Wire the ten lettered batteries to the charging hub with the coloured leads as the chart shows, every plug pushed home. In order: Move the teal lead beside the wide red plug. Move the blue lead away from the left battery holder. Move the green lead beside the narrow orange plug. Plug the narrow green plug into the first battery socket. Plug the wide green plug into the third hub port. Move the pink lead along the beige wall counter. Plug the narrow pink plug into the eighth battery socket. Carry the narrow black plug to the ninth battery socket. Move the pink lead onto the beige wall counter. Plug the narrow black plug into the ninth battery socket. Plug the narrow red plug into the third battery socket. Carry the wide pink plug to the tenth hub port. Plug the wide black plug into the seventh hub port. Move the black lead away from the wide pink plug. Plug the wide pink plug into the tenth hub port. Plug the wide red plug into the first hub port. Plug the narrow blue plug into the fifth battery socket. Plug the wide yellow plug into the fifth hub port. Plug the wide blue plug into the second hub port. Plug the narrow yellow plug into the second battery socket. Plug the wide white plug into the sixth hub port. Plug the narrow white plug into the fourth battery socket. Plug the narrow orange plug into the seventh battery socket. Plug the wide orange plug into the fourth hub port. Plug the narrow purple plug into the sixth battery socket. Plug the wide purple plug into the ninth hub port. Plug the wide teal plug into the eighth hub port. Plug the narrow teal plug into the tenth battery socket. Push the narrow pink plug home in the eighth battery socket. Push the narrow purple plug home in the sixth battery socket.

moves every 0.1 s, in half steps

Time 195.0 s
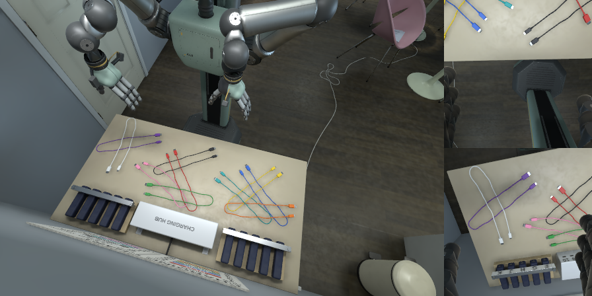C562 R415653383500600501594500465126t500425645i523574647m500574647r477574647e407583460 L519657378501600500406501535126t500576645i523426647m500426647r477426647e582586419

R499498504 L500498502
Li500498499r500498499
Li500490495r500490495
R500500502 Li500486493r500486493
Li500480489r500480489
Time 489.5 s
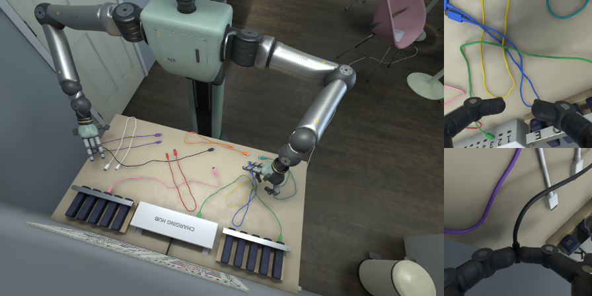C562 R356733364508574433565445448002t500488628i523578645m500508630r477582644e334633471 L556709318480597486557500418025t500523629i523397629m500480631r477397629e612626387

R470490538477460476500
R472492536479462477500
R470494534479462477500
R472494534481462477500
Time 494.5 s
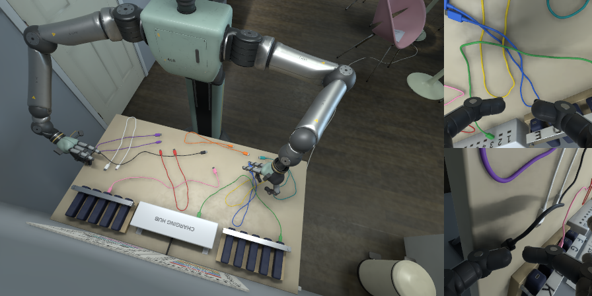C562 R353737354568561459568427504013t500483628i523582643m500514630r477582643e335636437 L556709318480597486557500418025t500523629i523397629m500480631r477397629e612627387

Rt500493501i500516490m500507500r500516490
Ri500513491r500513491
Rt500497501i500506495r500508493
Ri500503498r500506495
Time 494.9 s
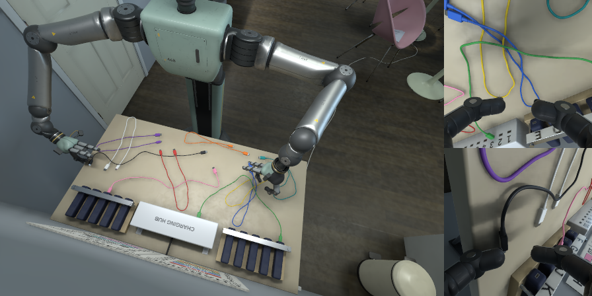C562 R352737354567561459569427504025t500478628i523598633m500520630r477599632e335636437 L556709318480597486557500418025t500523629i523397629m500480631r477397629e612627387

R502500502i500504496
hold
R504498503i500504496
R504496503t500499501i500502498
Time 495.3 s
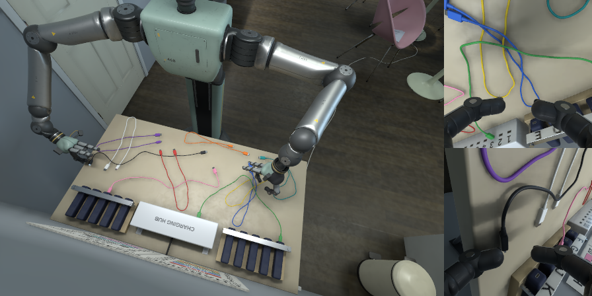C562 R352737354567562459569427504026t500476629i523599633m500520630r477603629e335635437 L556709318480597486557500418025t500523629i523397629m500480631r477397629e612627387

R502496502
R502494502t500500501e499508504
R502494500e499512506
R502496502501504508500t500501500i500505495
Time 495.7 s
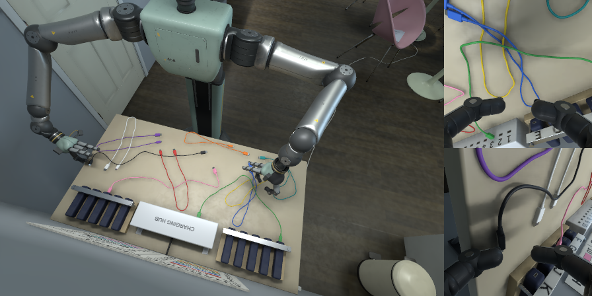C562 R353736354568561459568427504027t500476630i523597634m500520630r477603629e335636439 L556709318480597486557500418025t500523629i523397629m500480631r477397629e612626387

R504498503502508525500t500502499e494480527
R504494503502512537500
R503490505504514541500e491482543
R506488503504514541500e494494540
